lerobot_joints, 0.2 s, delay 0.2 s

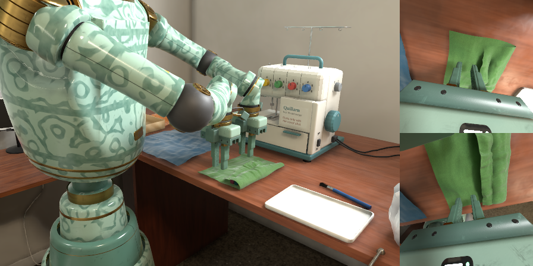R joints 65 -7 -92 82 92 -108 69, 353 111 40, 2 -1 -100, 83 -55 2, 22. L joints 58 47 -74 108 92 -102 -33, 422 220 41, -1 0 -100, 84 -55 -1, 22. Torso joints 317. Base. Camera 459 -761 416, -18 93 -31, 98 19 0
{"right_j1.pos": 65.5, "right_j2.pos": -7.2, "right_j3.pos": -91.7, "right_j4.pos": 82.4, "right_j5.pos": 91.5, "right_j6.pos": -108.3, "right_j7.pos": 68.6, "right_grip.pos": 20, "left_j1.pos": 57.9, "left_j2.pos": 46.9, "left_j3.pos": -74.3, "left_j4.pos": 107.9, "left_j5.pos": 92.2, "left_j6.pos": -102.1, "left_j7.pos": -32.9, "left_grip.pos": 20, "t1.pos": 317.3, "forward.pos": 0.0, "left.pos": 0.0, "turn_left.pos": 0.0}

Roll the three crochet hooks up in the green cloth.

{"right_j1.pos": 65.9, "right_j2.pos": -9.0, "right_j3.pos": -92.7, "right_j4.pos": 83.9, "right_j5.pos": 92.9, "right_j6.pos": -109.6, "right_j7.pos": 72.6, "right_grip.pos": 20, "left_j1.pos": 57.4, "left_j2.pos": 50.7, "left_j3.pos": -74.1, "left_j4.pos": 112.0, "left_j5.pos": 92.9, "left_j6.pos": -102.0, "left_j7.pos": -32.3, "left_grip.pos": 20, "t1.pos": 317.3, "forward.pos": 0.0, "left.pos": 0.0, "turn_left.pos": 0.0}
